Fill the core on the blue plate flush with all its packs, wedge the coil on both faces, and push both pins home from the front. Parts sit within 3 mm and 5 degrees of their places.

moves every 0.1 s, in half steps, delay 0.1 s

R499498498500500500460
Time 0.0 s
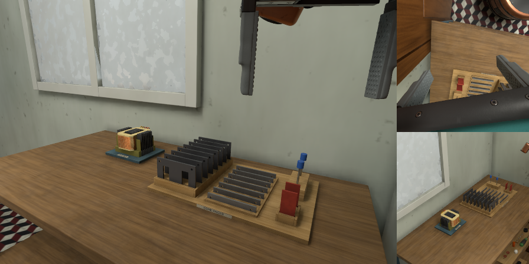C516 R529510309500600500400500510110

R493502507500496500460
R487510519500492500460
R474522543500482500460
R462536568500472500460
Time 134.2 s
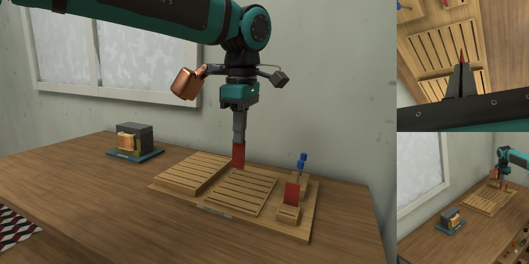C516 R522544381502600503450503413002

R401480582500498503500
R400480580
R401480582
R400482580
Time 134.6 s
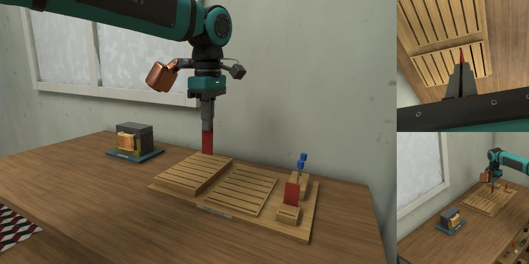C516 R504541395502600502451502413002

R401480582500500500500
R401480582
R401480582
R400482580501500502500
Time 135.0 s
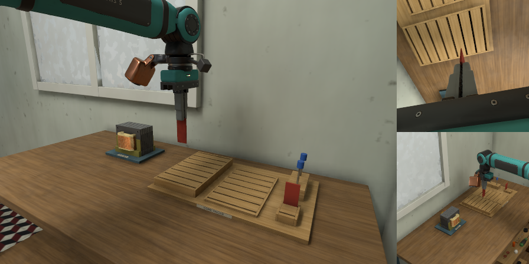C516 R487539410502600501451502413002

R400482580500500503500
R401482582
R402482584
R401484582
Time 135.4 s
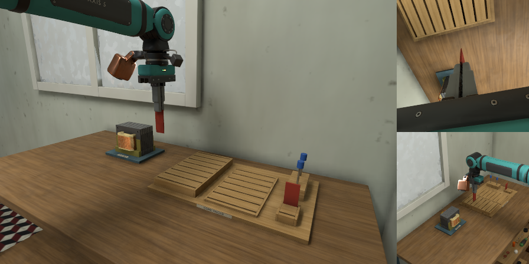C516 R469536425501600500451501413002

R401486582
R401488582501498502500
R401492582
R408502575
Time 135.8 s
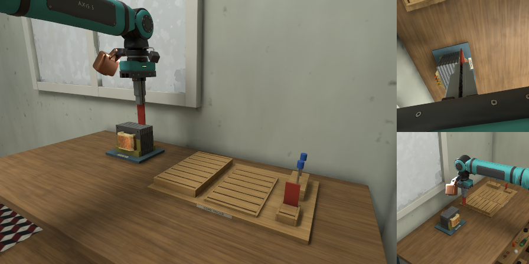C516 R452533440501600500451501413002

R425514560
R447520540
R474520518500500503500
R492514506
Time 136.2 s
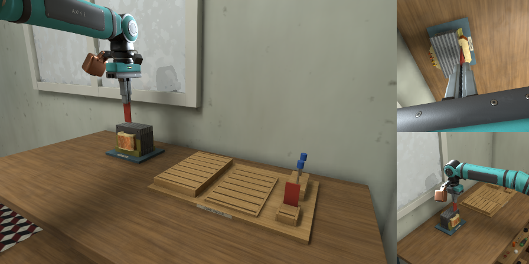C516 R438535451501600500451501413002

R500506500500500500500
hold
hold
hold
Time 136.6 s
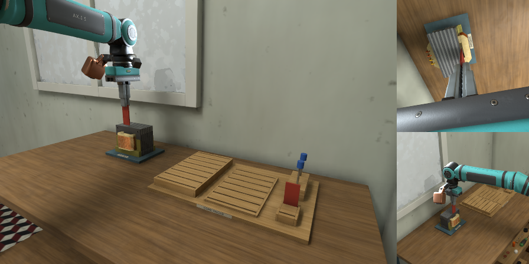C516 R437538452500600500451500413002

R499512498
R499526498
R500536500
R500534500
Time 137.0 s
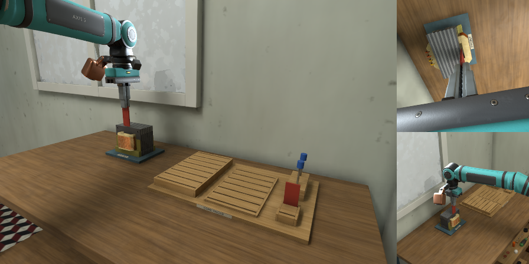C516 R437540453500600500451500413002

R500528500
R499526498
R499534498
R499544498
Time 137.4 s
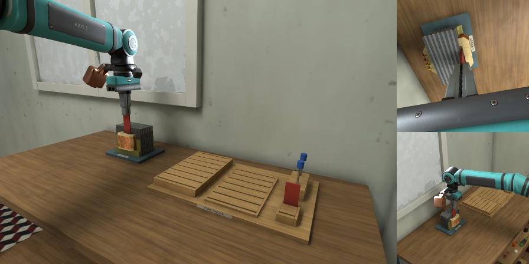C516 R437546453500600500451500413002

R498550497
R498544497
R498526497
hold
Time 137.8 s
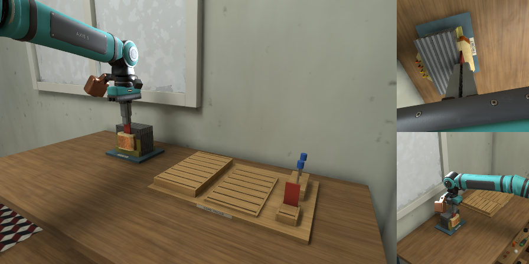C516 R437554453500600500451500413002

hold
hold
R499498498500500500514
hold
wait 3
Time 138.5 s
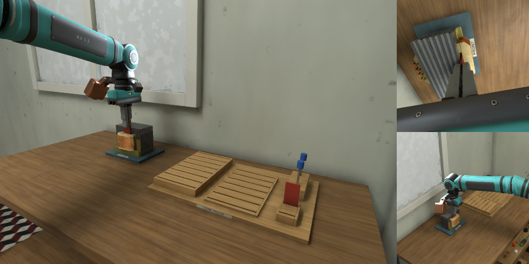C516 R437556453500600500451500413002

hold
hold
hold
R496496498
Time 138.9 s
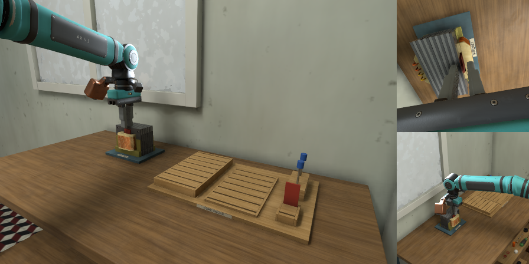C516 R437556453500600500451500413016

R494490492
R491486487500500500484
R491494487
R493510490
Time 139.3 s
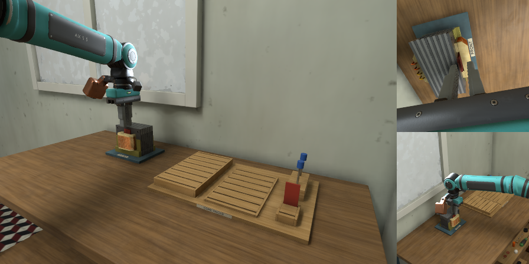C516 R436555451500600500451500413016

R497522495
R498520497
R499510498
hold
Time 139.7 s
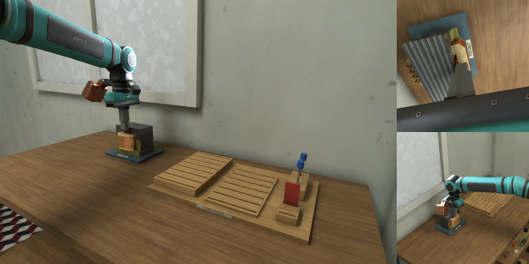C516 R436558451500600500451500413000

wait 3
R499484498
R505468494
R532460475
R561464452
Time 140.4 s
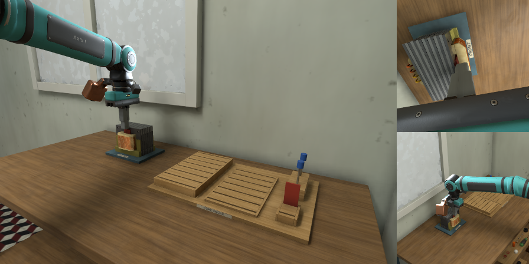C516 R436556451500600500451500413000

R589480435
R598490428500500500520
R602498426
R602500423
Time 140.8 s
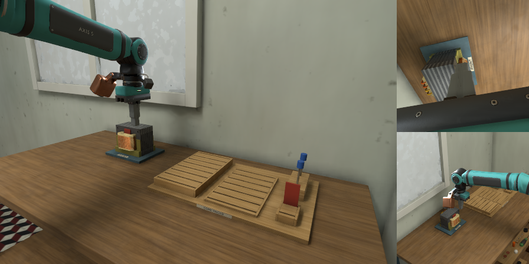C516 R450552441500600500451500413008

R602502423
R602502423
R602502423
R602502423
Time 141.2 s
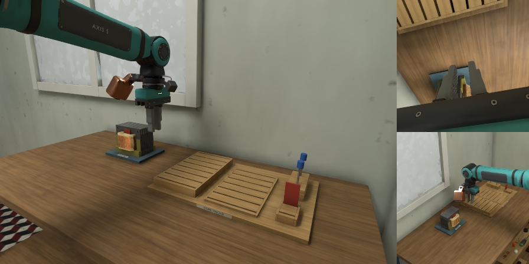C516 R469553428499600500451500413020

R602502423
R603502424
R605502423
R605502423
